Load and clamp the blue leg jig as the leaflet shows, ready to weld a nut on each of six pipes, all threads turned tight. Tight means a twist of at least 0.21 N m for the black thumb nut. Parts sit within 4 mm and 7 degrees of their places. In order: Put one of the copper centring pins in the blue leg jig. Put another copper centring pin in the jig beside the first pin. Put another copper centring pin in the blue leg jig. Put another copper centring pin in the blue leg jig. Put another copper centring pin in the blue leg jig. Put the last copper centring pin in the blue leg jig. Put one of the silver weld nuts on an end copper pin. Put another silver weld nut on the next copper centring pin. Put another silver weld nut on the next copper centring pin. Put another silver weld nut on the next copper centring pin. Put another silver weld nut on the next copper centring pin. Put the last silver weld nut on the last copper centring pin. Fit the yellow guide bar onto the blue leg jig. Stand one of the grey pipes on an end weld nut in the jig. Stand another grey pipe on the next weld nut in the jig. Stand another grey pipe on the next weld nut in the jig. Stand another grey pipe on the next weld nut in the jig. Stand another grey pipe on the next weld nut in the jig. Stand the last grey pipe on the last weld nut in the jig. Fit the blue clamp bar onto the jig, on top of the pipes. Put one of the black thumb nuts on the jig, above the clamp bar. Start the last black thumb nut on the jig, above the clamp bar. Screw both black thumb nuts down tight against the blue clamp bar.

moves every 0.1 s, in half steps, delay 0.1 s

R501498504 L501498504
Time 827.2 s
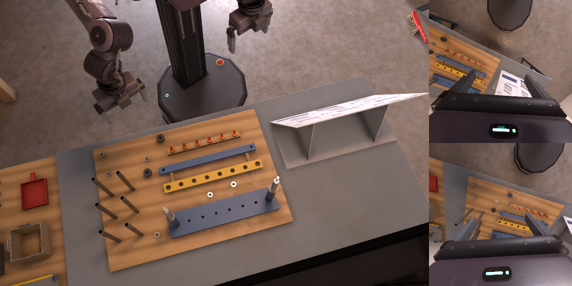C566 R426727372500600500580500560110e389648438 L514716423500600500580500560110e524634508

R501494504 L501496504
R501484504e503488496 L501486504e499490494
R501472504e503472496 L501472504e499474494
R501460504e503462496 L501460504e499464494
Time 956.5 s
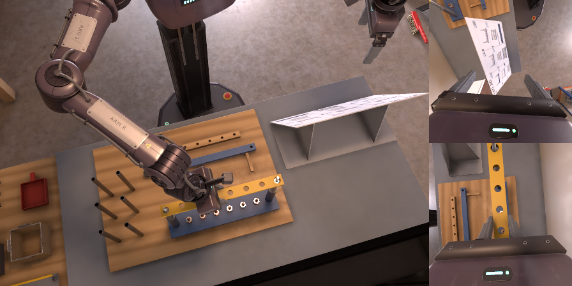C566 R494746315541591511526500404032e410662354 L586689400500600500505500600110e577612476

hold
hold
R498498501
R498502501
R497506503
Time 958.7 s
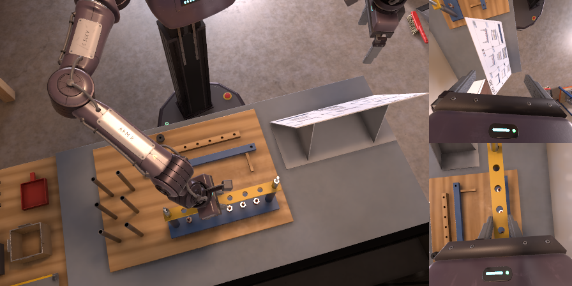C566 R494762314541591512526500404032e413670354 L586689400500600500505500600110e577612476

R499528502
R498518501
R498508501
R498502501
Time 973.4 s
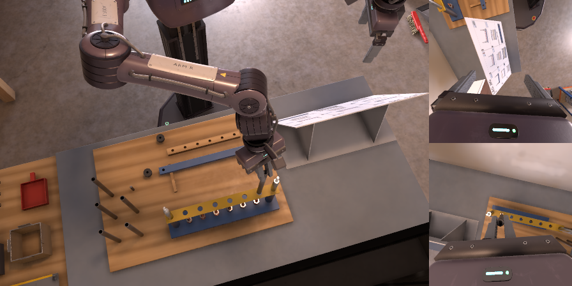C566 R522724321519594471416500445013e439644357 L586689400500600500505500600110e577612475

hold
R495498503
hold
hold
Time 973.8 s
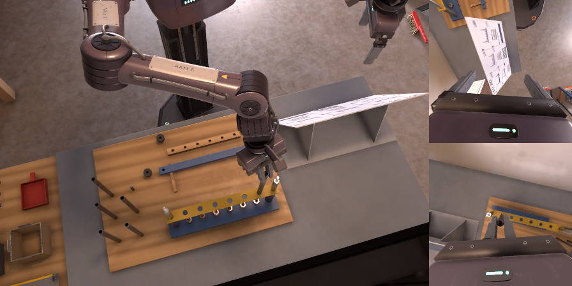C566 R523724321518594472416500445013e439644357 L586690400500600500505500600110e577612475

hold
R498502501
R498506499
R498510501
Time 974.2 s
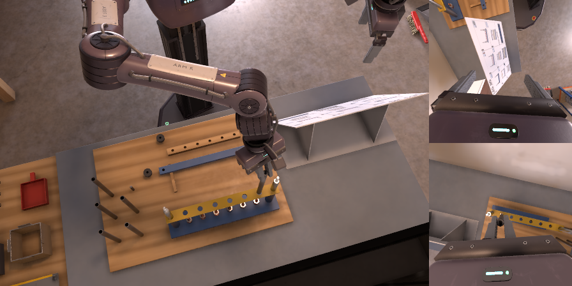C566 R523724321518594471416500445013e439644357 L586689400500600500505500600110e577612475

hold
R498498501
hold
hold
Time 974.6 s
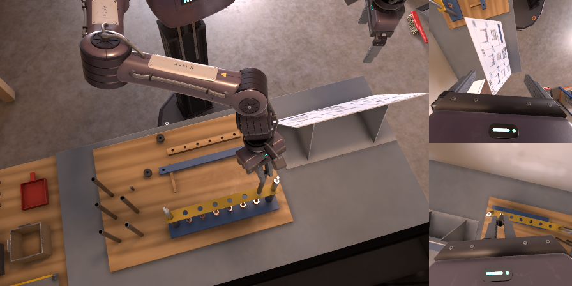C566 R523724321518594471416500445013e439644357 L586690400500600500505500600110e577612475

hold
R495498503
hold
hold
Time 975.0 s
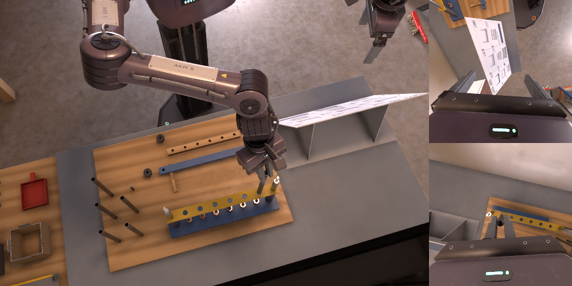C566 R523724321518594471416500445013e439644357 L586689400500600500505500600110e577612476

R496494501
R498492501
R498494501
hold
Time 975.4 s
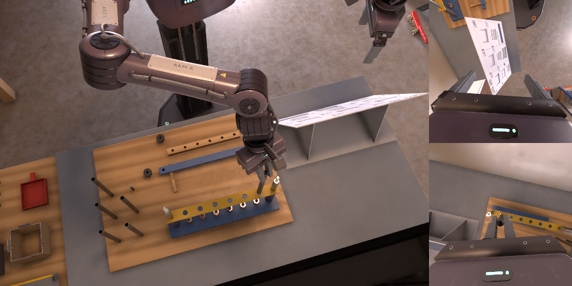C566 R523723321518594472416500445013e439644357 L586690400500600500505500600110e577612476

R496500501
R496504501
R496506501
R498506501
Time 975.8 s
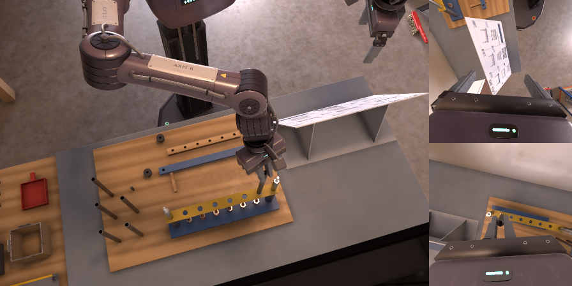C566 R522724321518594471416500445013e439644357 L586689400500600500505500600110e577612476

R498510501
R498514501
R498498501
hold
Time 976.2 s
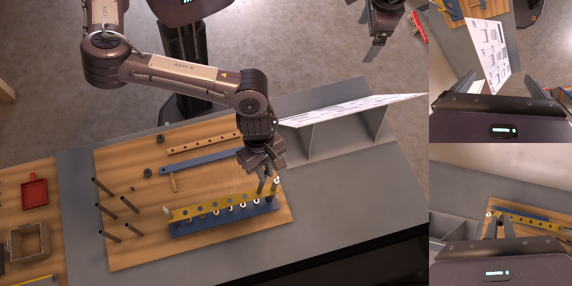C566 R523724321518594471416499445013e439644357 L586689400500600500505500600110e577612475

hold
R496498501
hold
hold
